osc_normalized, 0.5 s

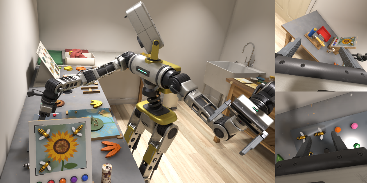R 640 -105 71, 34 -9 -94, -31 -95 -3, 57. L 300 619 351, 85 -10 -51, 14 -90 41, 110. Base. Camera 826 822 660, -59 -70 -39, -79 60 12

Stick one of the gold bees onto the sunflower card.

[0.027, 0.054, -0.048, -0.026, 0.020, 0.022, -0.04, 0.000, 0.000, 0.000, 0.000, 0.000, 0.000, -1.00, 0.000, 0.000, 0.000]
